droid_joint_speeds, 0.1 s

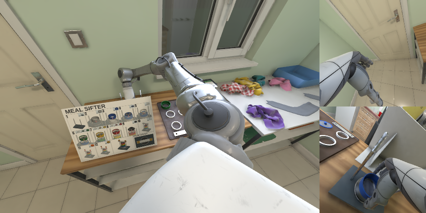R joints 70 58 -96 53 -48 93 37, 596 -377 71, 0 0 -100, -80 60 0, 59, tips 10 -1 134, 16 102 135, 7 47 76, -11 46 66. L joints 14 81 20 132 80 -94 42, 490 449 371, 0 0 -100, -100 0 0, 104, tips 9 10 133, 25 -112 135, 6 -113 135, -11 -113 131. Torso joints 704. Base. Head -51 45. Camera 106 -63 625, 44 -55 -71, -78 -62 0

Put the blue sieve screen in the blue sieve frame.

[0.05, 0.05, 0.01, 0.06, 0.00, 0.04, 0.05, 0.44, 0.000, 0.000, 0.000, 0.000, 0.000, 0.000, 0.000, 0.000, 0.000, 0.000, -0.013, 0.008, 0.00, 0.00, 0.00, 0.00, 0.00, 0.00, 0.00, 0.00, 0.000, 0.000, 0.000, 0.000, 0.000, 0.000, 0.000, 0.000, 0.000, 0.000, 0.000, 0.000, 0.000, 0.000, 0.000, 0.00, 0.00, 0.00]
